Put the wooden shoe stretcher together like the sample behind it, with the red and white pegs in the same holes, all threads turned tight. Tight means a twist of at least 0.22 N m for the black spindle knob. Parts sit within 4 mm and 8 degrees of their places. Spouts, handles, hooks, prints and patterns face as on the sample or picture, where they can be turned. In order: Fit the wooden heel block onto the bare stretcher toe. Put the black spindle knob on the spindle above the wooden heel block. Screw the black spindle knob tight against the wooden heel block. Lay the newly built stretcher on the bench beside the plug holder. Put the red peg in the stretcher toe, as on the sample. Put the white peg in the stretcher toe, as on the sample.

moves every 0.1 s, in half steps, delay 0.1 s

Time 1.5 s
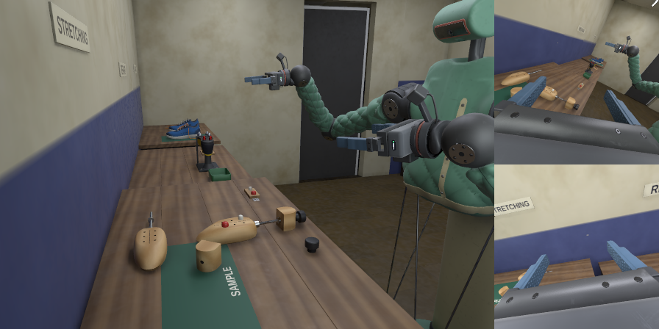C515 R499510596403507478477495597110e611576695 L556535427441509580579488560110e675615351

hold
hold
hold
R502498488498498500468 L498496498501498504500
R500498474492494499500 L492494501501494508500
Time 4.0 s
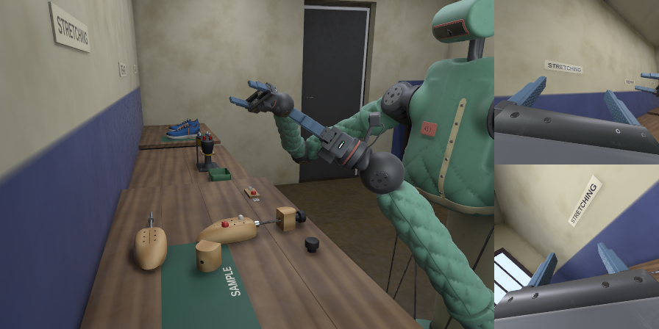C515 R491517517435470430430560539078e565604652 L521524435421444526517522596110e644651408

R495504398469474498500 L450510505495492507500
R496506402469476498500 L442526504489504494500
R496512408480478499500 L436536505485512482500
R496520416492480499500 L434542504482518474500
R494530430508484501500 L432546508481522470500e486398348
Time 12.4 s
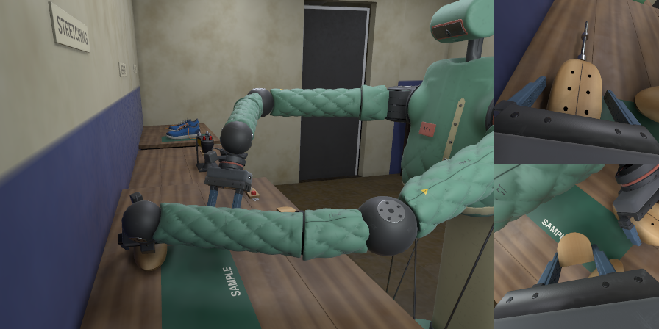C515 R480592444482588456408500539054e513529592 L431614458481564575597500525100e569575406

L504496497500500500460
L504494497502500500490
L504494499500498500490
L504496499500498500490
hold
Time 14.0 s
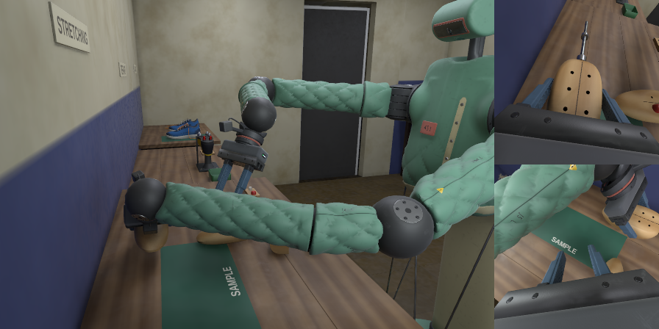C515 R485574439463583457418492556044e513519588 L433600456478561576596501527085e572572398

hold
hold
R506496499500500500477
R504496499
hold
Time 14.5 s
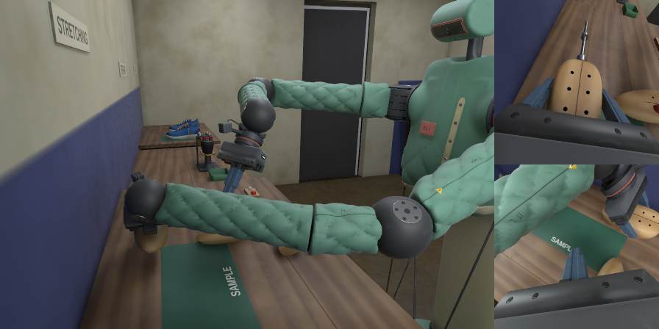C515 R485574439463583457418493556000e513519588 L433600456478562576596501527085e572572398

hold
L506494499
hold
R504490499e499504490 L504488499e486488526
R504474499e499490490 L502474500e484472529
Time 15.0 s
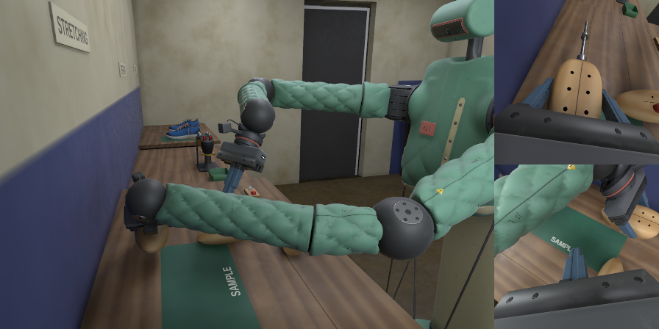C515 R484574439464583457418493556000e513519588 L433600456478562576596501527085e572572397

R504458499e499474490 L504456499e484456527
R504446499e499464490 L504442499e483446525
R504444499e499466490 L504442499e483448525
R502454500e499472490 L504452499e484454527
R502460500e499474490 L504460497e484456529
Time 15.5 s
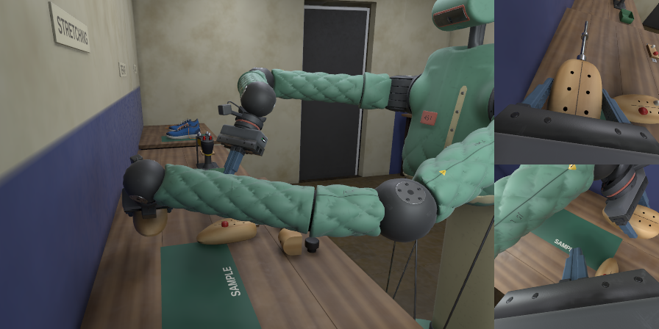C515 R485562439464583457418493556000e513508589 L433588456478562576596501527085e572561397

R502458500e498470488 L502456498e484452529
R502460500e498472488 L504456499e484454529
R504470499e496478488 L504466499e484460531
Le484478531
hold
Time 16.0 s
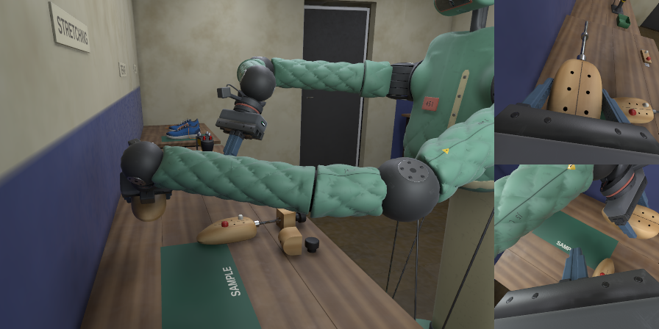C515 R485554439463583457418493556000e513499589 L433580456478562576596501527085e572553397

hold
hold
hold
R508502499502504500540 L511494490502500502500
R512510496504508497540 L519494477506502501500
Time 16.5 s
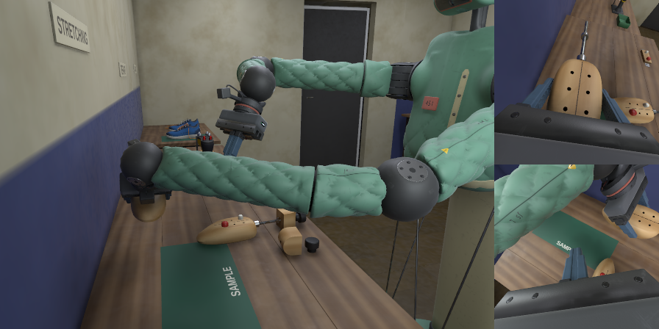C515 R485555439463583458418493557000e513499588 L434580455478561576596501527085e573553397

R517528491505516495540 L529496451514504502500
R522542487509524493540 L539496434521504503500
R530556483513530490538 L550502414527506504500
R534558483512534488500 L555498405531508506500
R534562485512536488500 L558498402531508506500
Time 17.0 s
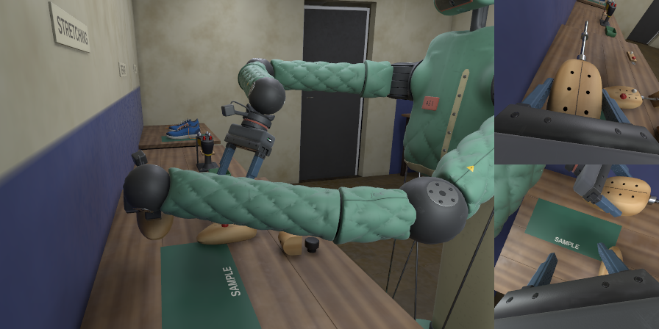C515 R490567436462589473433493574078e512503576 L444581437480545587597499522085e583562387

R534562487514536488500e499530421 L558498402529506506500
R534562487514536488500e502530419 L559498404529506506500
R535560489514536488500 L563498404531508506500e515520494
R537560491514534488500 L565500408531508504500
R535552493512532486500 L567492407531508506500
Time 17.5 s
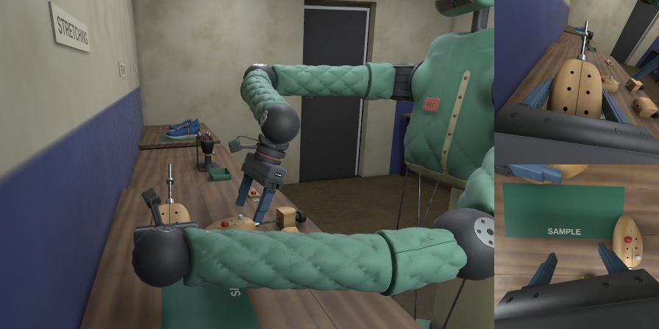C515 R499584432468595497459489591078e513508558 L460581410484518597599499516085e595571378

R537546505511526480500 L570498415529508506500
R537530515508522475500 L570496415529508504500
R538514527508516469500 L570494415531508504500
R539506535505510463500 L570496415531508506500
R538500539504508461500 L564496424527508504500
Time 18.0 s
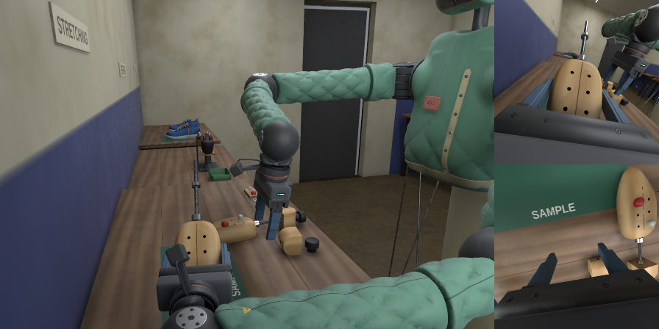C515 R509593436493599509473489596078e513517556 L478581386490490599600500510085e604578373

R540500539504508459500 L552496440521506503500
R542498536504506459500 L535494461514504502500
R540498539502506459500 L519494481
R540496539502508461500 L510494497502502502500
R538496539504508461500e504542516
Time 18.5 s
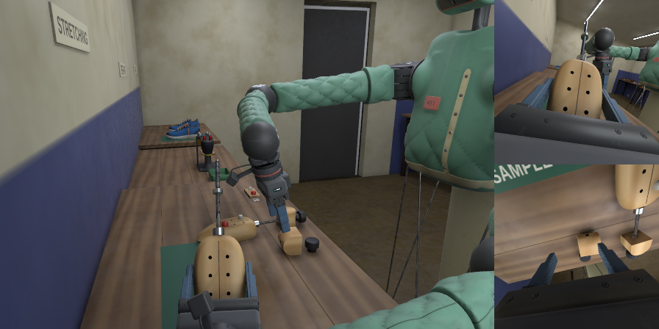C515 R519593445530595511477496597078e513528565 L486582375494478597600501507085e607579371

R539498535504506461500e505542509 L503494506500500500500
R535502531504506461500e507548509
R530510528504508461500e509556505
R525514521503506465500e510554499
R518516515502504473500e509546495
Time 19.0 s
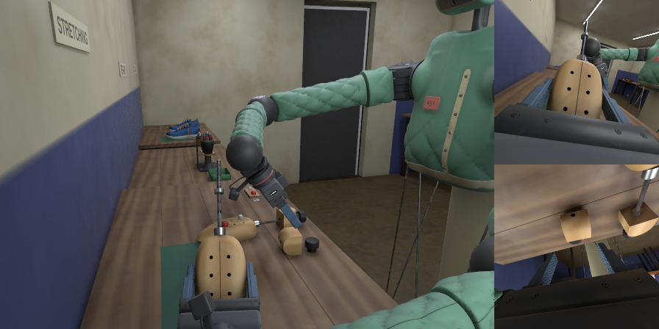C515 R528595452561579512482499598078e515539571 L486582375494478597600501506085e607579371

R512510510501504482500e509536491
R509506507501502490500e506524487
R505500505501500496500e504514485
Re502508484 L503496504
R500498502500500500500
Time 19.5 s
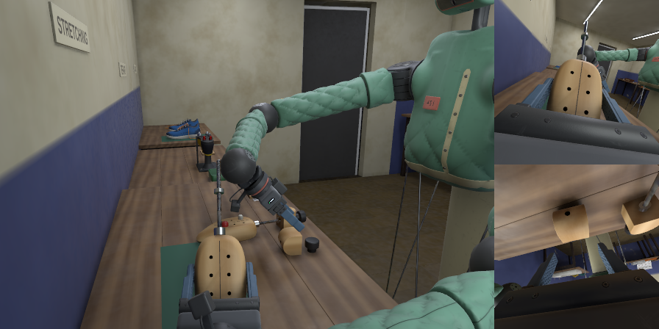C515 R529597454568572512484500599078e515543572 L486582375494478597600501506085e607579371

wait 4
R503498504
hold
hold
R501496504
hold
hold
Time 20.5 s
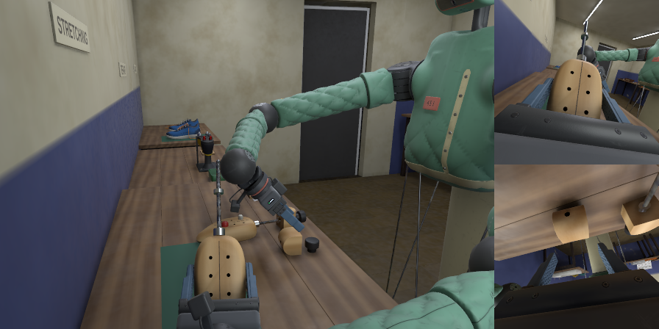C515 R529597454568572511484500599078e515543572 L486582375494478597600501506085e607579371

R503504504
R503514504500502500500
R501528504
R501538504e506522485
R502544502e508526483
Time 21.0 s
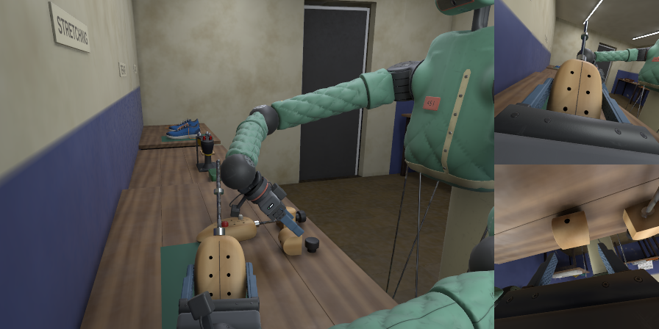C515 R529603454568572511484500599078e516545572 L486582375494478597600501506085e606579371

R502542502e508526483
R502532502e508524483
R501520504500502500460e506518485
R500510502500502500460e504510485
R500504502498500500460
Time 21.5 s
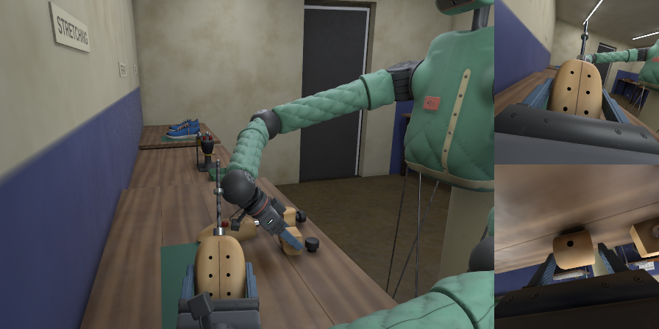C515 R529611454569572510485500599063e517549571 L486582375494478597600501506085e607579371

R502498502498500502460
R502498502500500502490
R502498502500500500490
R502498502500500500490
hold
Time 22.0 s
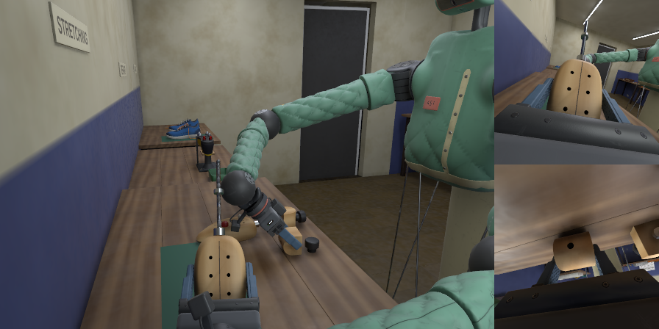C515 R529611454568572511485500599056e517549571 L486582375494478597600501506085e606579371

hold
R500490502
R498480500502502500500
R493470493506506499500
R486464486512512496500
R476464477518518495500
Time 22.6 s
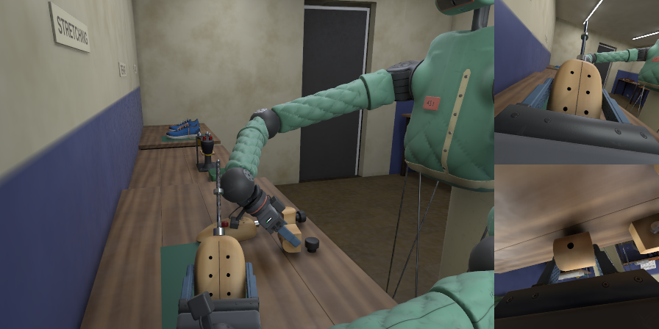C515 R528608453569572511488497599056e517547569 L486582375494478597600501506085e607579371

R467468468523524495500e499484439
R464472465527528494500e500484431
R464474463527528494500e502486429
R464476465527528494500 L503494506
R464474463529528494500 L503494506
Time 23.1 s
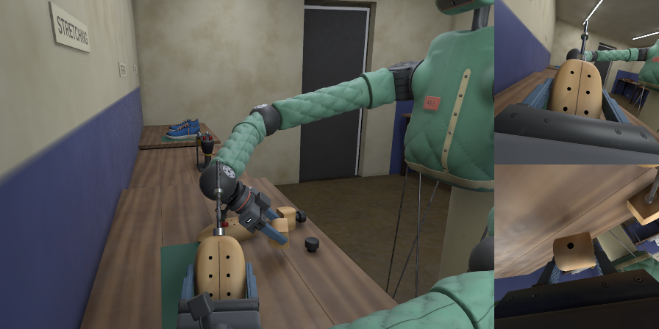C515 R519601444575565510510474596056e516542557 L486582375494478597600501506085e607579371

R464474463527528494500
R464474463527528494500
R464476465527528494500
R464474463527526494500e518488416
R464474463527528494500
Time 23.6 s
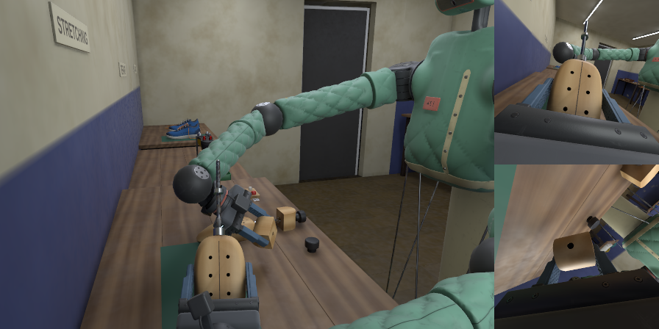C515 R508595433581558506531449580056e518538542 L486582376494478597600501506085e607579371

R466474463528526496500
R464476465529528494500
R467474466527528494500
R470468472527528494500
R474460477527528494500
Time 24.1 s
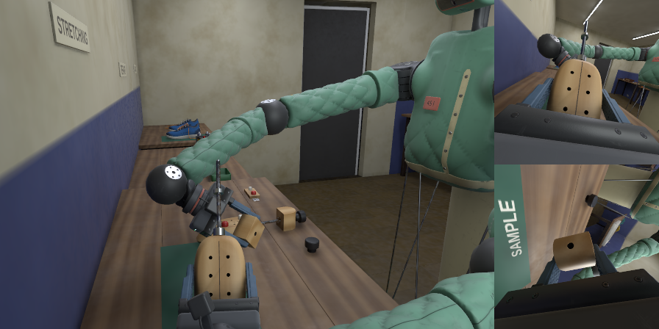C515 R498589423585553499544429555056e521535528 L486582376494478597600501506085e607579371

R482452488527528494500e518484445
R487446496527528494500e510478458
R488440502527528494500
R488438504527528494500
R490438501527526494500
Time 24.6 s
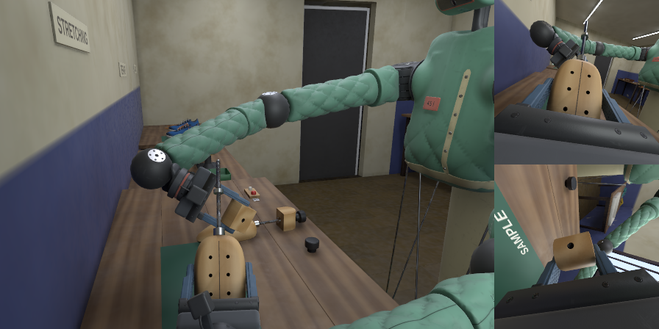C515 R493576420587549490550416522056e520528529 L486582376494478597600501506085e607579371

R490438501529528494500
R490440501527528494500
R488438502527528494500
R490438501527528494500e505490479
R488438504527528494500
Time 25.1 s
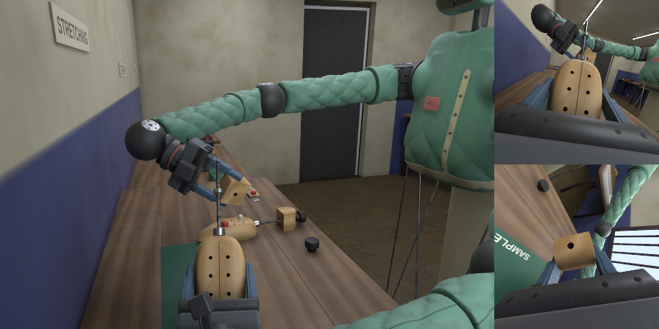C515 R490560419586548481546412487056e517521534 L486582376494478597600501506085e607579371

R488438504527528492500
R490440501527528492500e504496475
R488438502529528494500e507494477
R488440502529528494500e507482477
R490438501527528494500e505476477
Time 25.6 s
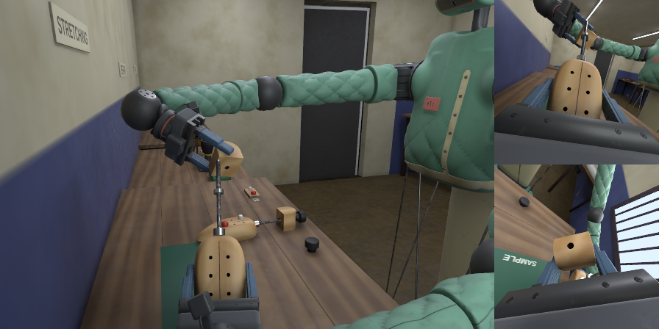C515 R486545419582549472533418453056e516514539 L486582376494478597600501506085e607579371

R492444499527528494500e506492475 Le466480517
R493452491527528494500
R495462479525526492500
R499478466523524495500
R502496459519520495500
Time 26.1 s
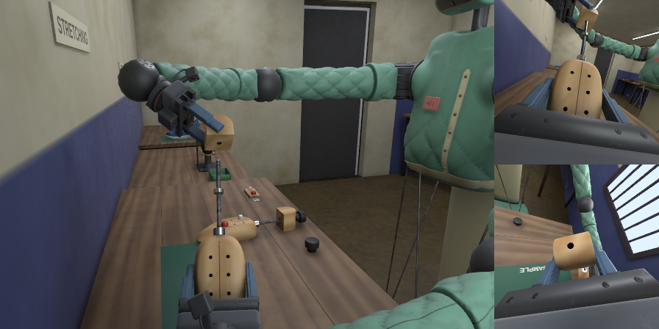C515 R483533415578552465513432428056e516509538 L486582376494479597600501506085e607579371

R504510461514514498500e523524424
R506516469508508499500
R505518481
R503508492500502500500
R504502499
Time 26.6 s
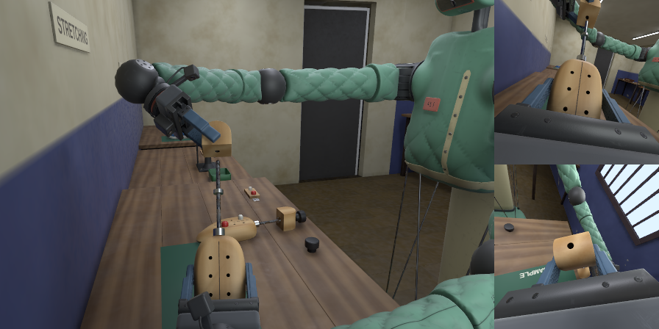C515 R483537406575554463505439421056e518512530 L485582376494478597600501506085e607580371

hold
hold
hold
R504500501
R504502499
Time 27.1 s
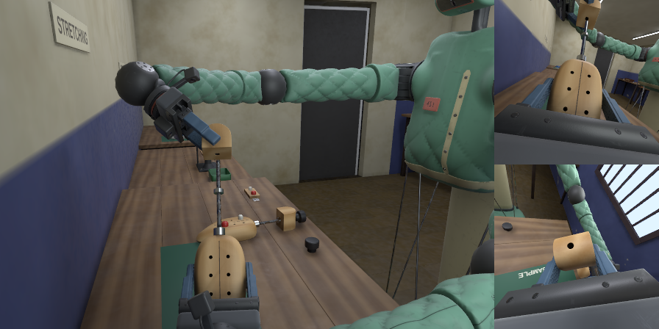C515 R484537406575554462505438421056e518512530 L486582376494478597600501506085e607580371

R506506497
R506508497
R506508497
R503506495
R504506497
